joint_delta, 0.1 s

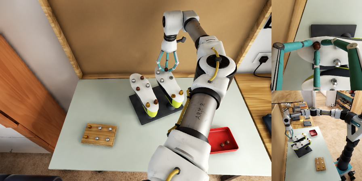R joints 90 47 -93 42 -88 86 14, 673 -468 184, 0 0 -100, -94 34 0, 26, tips 0 -19 200, 17 9 199, -16 10 200. Torso joints 382. Camera 39 -208 852, 61 -6 -79, -19 -98 -7

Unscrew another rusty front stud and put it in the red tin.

R500501502501498500865501t500500500i500500500m500500500
